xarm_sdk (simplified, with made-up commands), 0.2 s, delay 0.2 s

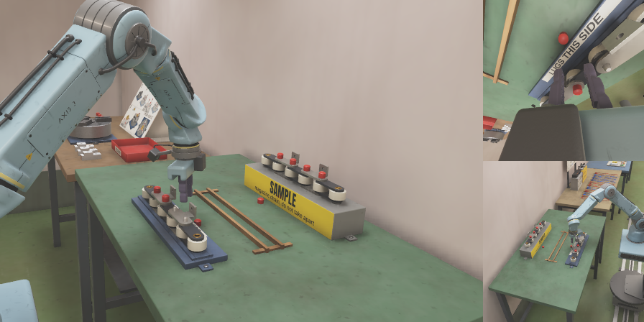R 546 296 82, 5 -4 -100, -66 -75 -1, 29. Base. Camera 138 -622 454, 50 82 -28, 86 -50 5
arm.set_servo_cartesian([546.2, 296.2, 82.2, -179.6, -3.5, -41.3])
arm.set_gripper_position(339)
base.move(0.0, 0.0, 0.0)

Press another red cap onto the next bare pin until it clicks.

arm.set_servo_cartesian([556.6, 290.1, 69.0, -179.6, -1.9, -23.7])
base.move(0.0, 0.1, 0.0)
